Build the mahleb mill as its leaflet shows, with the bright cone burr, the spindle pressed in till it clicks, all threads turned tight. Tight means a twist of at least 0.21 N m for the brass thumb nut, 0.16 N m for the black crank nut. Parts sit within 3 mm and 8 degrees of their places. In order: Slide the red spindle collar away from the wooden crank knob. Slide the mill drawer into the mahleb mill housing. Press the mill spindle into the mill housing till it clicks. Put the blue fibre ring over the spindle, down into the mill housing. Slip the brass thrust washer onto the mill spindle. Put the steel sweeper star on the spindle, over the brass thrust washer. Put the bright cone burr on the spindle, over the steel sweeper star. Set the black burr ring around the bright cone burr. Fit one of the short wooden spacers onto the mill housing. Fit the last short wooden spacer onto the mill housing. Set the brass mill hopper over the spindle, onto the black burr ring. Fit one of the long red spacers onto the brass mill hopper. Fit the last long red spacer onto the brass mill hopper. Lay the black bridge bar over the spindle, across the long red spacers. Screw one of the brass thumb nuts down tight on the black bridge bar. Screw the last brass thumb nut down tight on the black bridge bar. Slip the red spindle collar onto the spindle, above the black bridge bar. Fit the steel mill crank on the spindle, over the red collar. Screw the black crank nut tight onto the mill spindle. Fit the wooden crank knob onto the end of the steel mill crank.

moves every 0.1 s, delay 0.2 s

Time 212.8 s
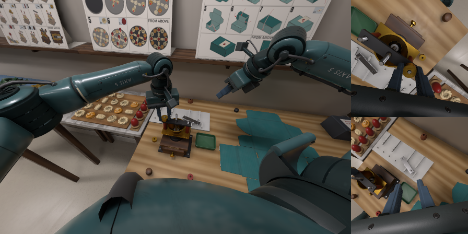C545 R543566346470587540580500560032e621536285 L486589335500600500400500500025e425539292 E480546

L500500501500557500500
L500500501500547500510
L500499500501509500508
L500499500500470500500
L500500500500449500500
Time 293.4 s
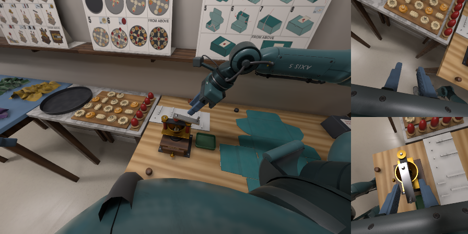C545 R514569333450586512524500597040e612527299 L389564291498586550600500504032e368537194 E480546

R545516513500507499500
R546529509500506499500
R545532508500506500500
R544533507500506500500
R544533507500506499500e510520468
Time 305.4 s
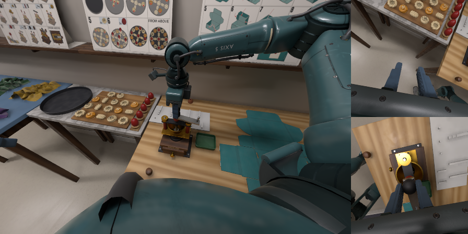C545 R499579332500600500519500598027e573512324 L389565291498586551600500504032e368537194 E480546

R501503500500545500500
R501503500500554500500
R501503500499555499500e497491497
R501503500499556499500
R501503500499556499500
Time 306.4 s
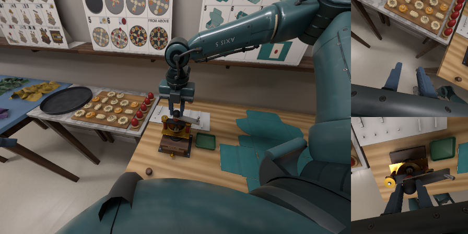C545 R499579332499600500594500465027e570503321 L389564291498586551600500504032e368537194 E480546

R501502500499555499500e493487495
R501502500499556499500
R501502500499549499510
R501502500499511500506
R500501500500469500500
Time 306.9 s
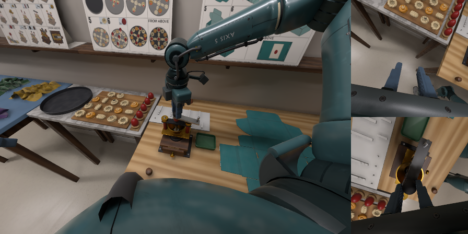C545 R499580332500600500523500403031e568497318 L389565291498586551600500504032e368537194 E480546

R500500499500449500500
R500500500500445500500e504510505
R500500500501445500500
R499500500501445501500
R500500500500445501500
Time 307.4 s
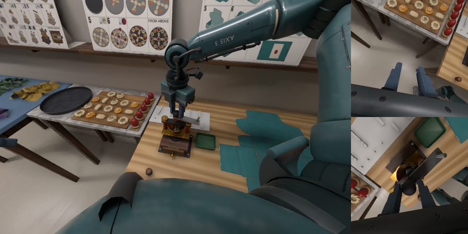C545 R499580332500600500586500448033e570502320 L389565291498586551600500504032e368537194 E480546

R500501500500445500500
R500501500500445500500e502508503
R500500500500445501500
R500500500500445501500
R500500500501445500500
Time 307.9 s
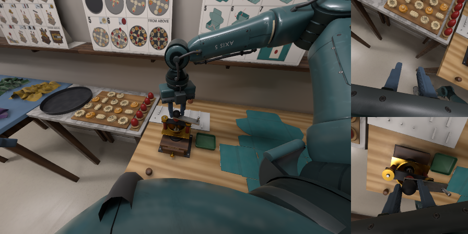C545 R499580332500600499589501546033e572508323 L389565291498586550600500504032e368537194 E480546

R500500500501446500500e502506502
R500500500500445501500
R500500500500445501500
R500500500500445500500
R500501500500445500500e501505502
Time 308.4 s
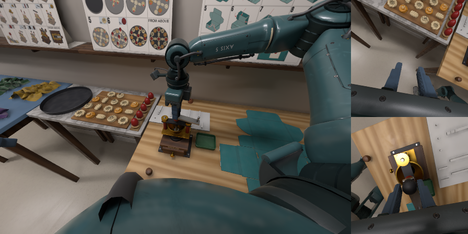C545 R499580332500600500508500600033e573513324 L389564291498586550600500504032e368537194 E480546

R500500500500445501500
R500500500500445501500
R500500500501445500500
R500500500501445500500e500505501
R500500500500446500500
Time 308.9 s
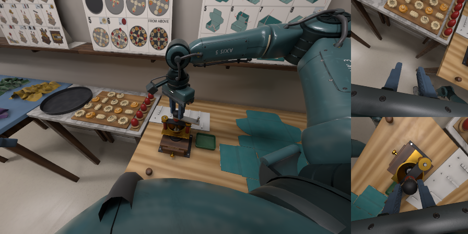C545 R499580332500600500419500559033e573517325 L389565291498586550600500504032e368536194 E480546

R500500500500446500500
R500501500500445501500e501505501
R500501500500445501500
R501500500500452500489
R500500500500490500500
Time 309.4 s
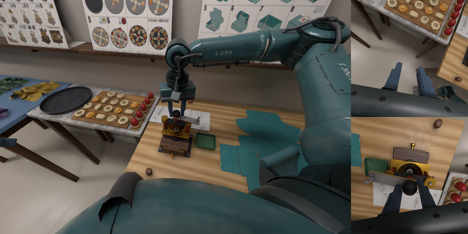C545 R499580332499600500407499463033e574520326 L389564291498586550600500504032e368537194 E480546

R500500500500531500500e499495499
R500500501500551499500
R501500501500555499500
R501500501500556499494e500492498
R501500501500556499500
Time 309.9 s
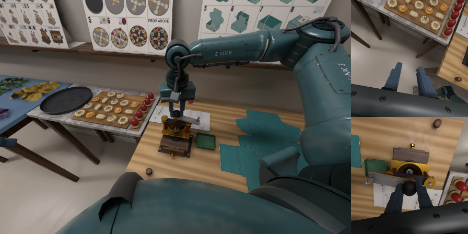C545 R499580332500600499400500505027e574519326 L389564291498586551600500504032e368537194 E480546

R501500501500556499500
R502500501499556499500
R502500501499556499500e498491498
R502499501499556499500
R502499500499556498500
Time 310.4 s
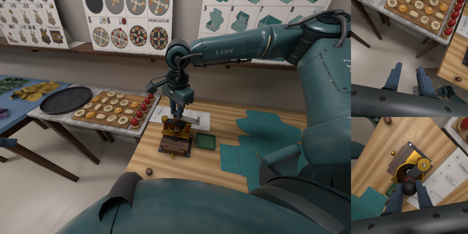C545 R499580332499600500452500587027e574515325 L389565291498586550600500504032e368537194 E480546

R502499500499556499500e498491497
R502499500499556499500
R502499500499556499500
R502499499499555499500e498490497
R502499499499555499500
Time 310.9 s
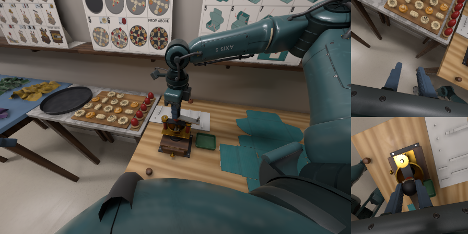C545 R499580332500600500549500587027e572511324 L389565291498586550600500504032e368537194 E480546

R502499499499556500500
R502499499499556500500e498490496
R501499499499556500500
R501499499499552500500
R501499499499533500500
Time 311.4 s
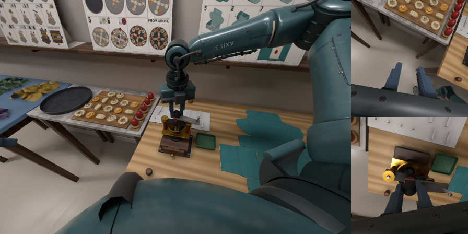C545 R499580332500600500600500504027e571506322 L389565291498586550600500504032e368537194 E480546

hold
hold
hold
R500499499500523500500e497492497
R500499499499546499500
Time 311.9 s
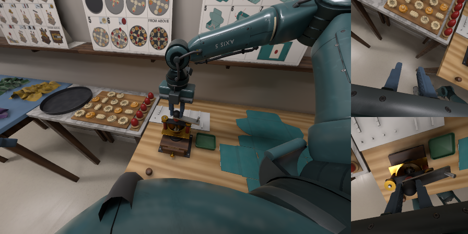C545 R499580332500600500597500476027e571505321 L389565291498586550600500504032e368536194 E480546

R500499499499554499500
R500499499499554500500
R500499499499555499500e493486493
R500499499499548499510
R500499499500510500506
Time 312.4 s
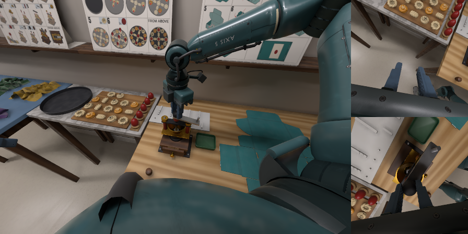C545 R499580332499600500538500408027e568499319 L389565291498586550600500504032e367537194 E480546

R500499500500469500500
R501500500500449500500
R500500500500445500500
R500500500500445500500
R500500500500445500500e503509504
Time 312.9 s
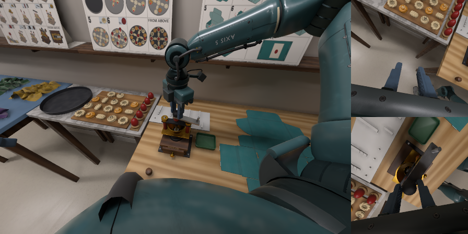C545 R499580332500600500574500432033e570502320 L389564291498586550600500504032e368537194 E480546

R500500500500445500500
R500500500501445500500
R500501500500446501500
R500501500500445501500e503509503
R500500501500445501500
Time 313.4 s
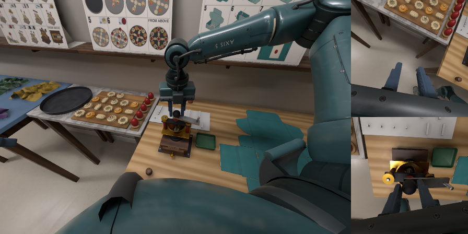C545 R499580332500600500596500527033e571508322 L389564291498586550600500504032e368537194 E480546

R500499500501445500500
R500500500501446500500
R500501500500445500500e502508503
R500501500500445501500
R500500500500445501500
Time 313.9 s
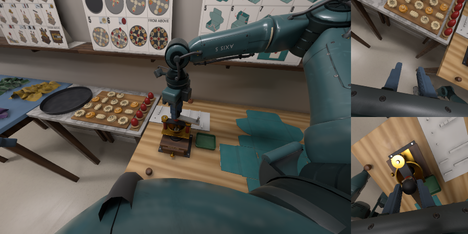C545 R499580332500600500528500596033e572512324 L389564291498586550600500504032e368537194 E480546

R501500500500445500500e501505501
R500500500500445500500
R500500500500445500500
R500500500500445501500
R500500500500445501500e502504501
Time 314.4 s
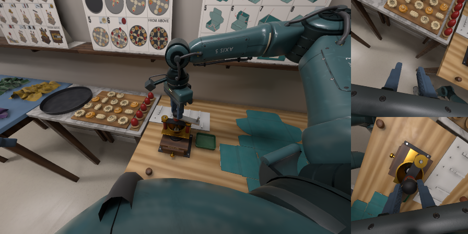C545 R499580332500600499433501574033e573516325 L389564291498586550600500504032e368537194 E480546

R500500500501445501500
R500500500501446500500
R500500500500446500500
R500500500500445500500e501504501
R500500500500452500489
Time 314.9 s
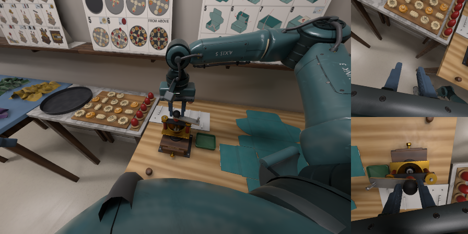C545 R499580332500600500401500483033e574520326 L389565291498586550600500504032e368537194 E480546

R500500500500490500500
R500500500500531500500
R501500500500551500500e500494498
R501500500500555499500
R501500500499556499494
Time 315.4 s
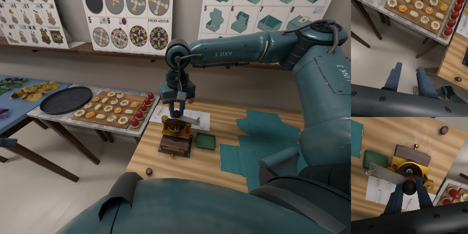C545 R499580332499600500401499485027e574520326 L389564291498586550600500504032e368537194 E480546

R501500500499556500500e499492498
R501500500500556499500
R501500500500556499500
R501500500499555499500
R501500500499555499500e498491498
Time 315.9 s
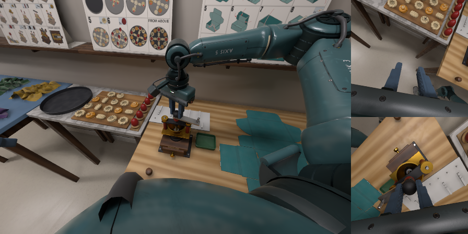C545 R499580332499600500435500576027e574516325 L389565291498586550600500504032e368537194 E480546

R501500500499555499500
R501500500499556499500
R501500500499556499500
R501500500499555499500e497490497
R501500500499555499500
